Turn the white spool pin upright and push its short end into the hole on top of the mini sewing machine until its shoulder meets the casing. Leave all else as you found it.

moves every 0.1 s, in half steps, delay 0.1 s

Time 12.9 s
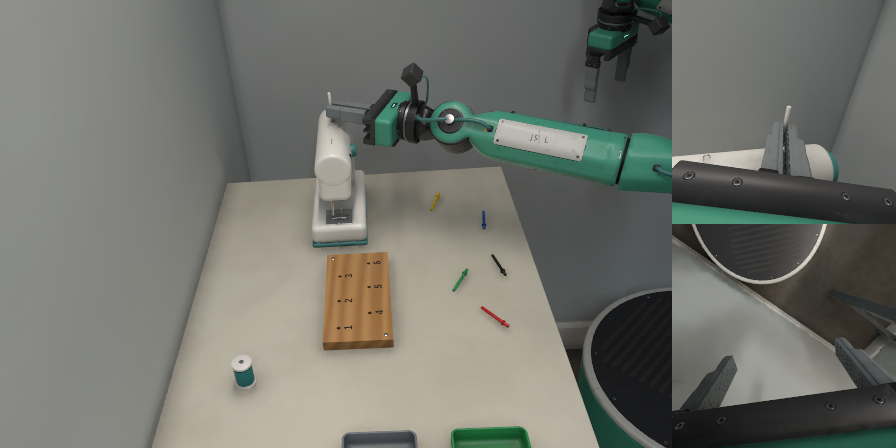C535 R619652560501600500428500430110e705630556 L482622508409496540541500591003e617626446

L504504500
L504508500
L504512500
L504516500
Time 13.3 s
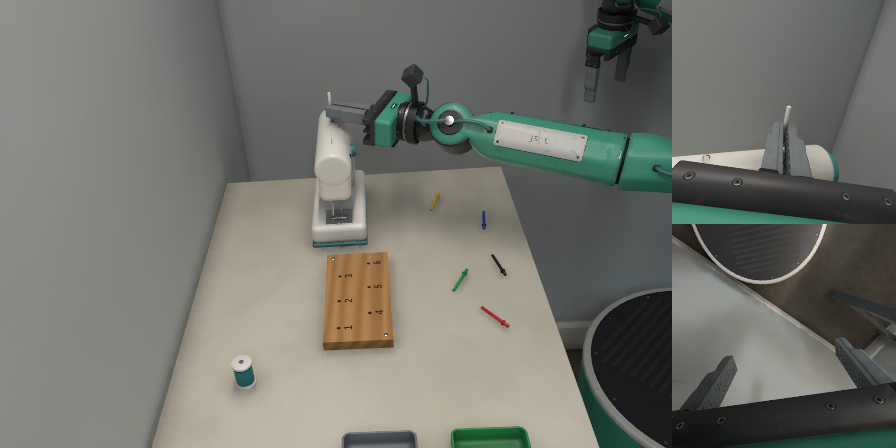C535 R619652560501600500428500430110e705630556 L482622508409495540540500591003e617626447

L504520500
L503522499
L502500501499500497500
hold
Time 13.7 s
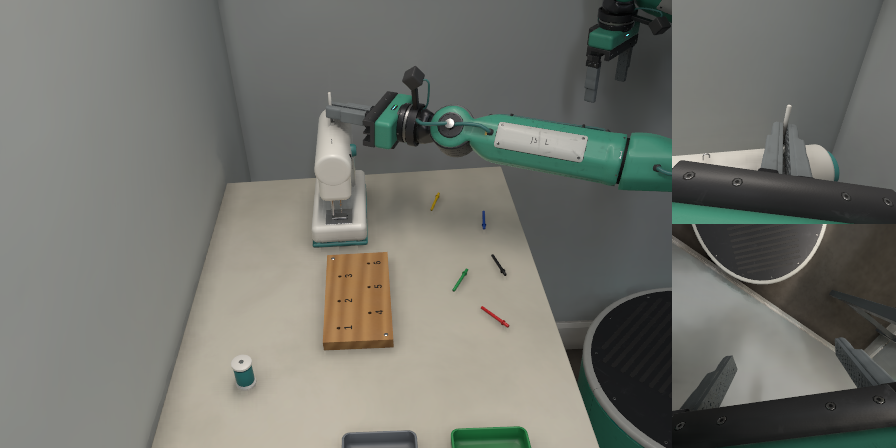C535 R619652560501600500428500430110e705630556 L482622508409494540540500591004e618627449

hold
hold
hold
hold
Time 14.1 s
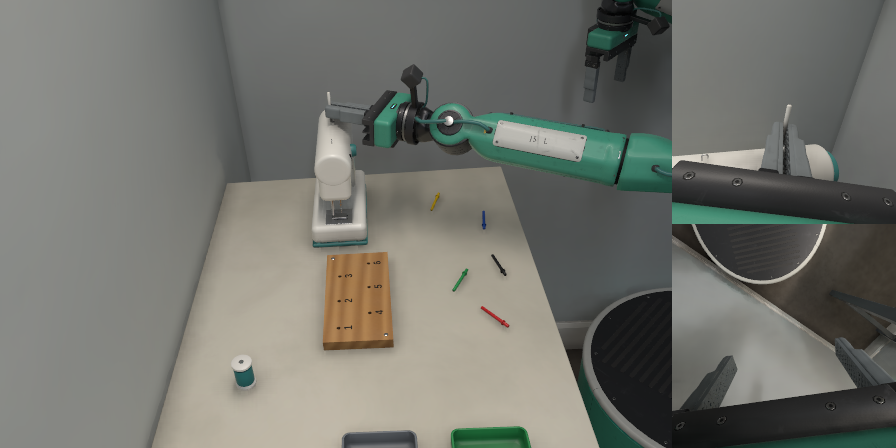C535 R619652560501600500428500430110e705630556 L482622508409496540540500591003e617627448

L504500498499500497500
L504504498
L504506498
L503510499
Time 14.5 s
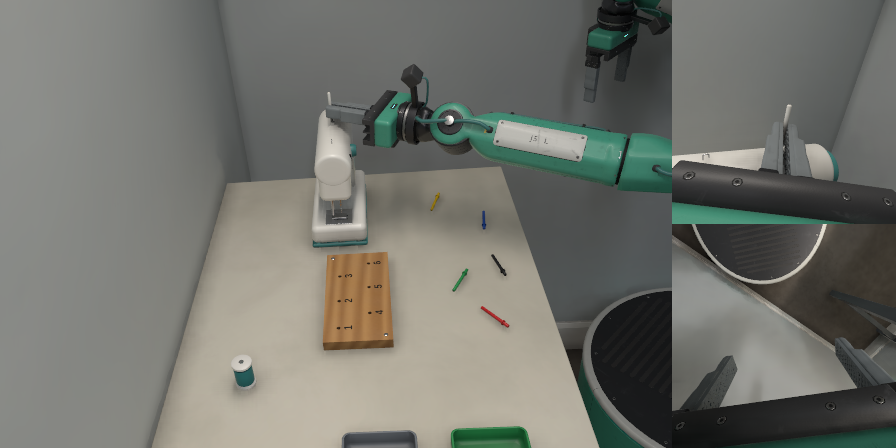C535 R619652560501600500428500430110e705630556 L482622508409496541541500591003e617626447

L503514499
L503516499
L503520499
L503524499
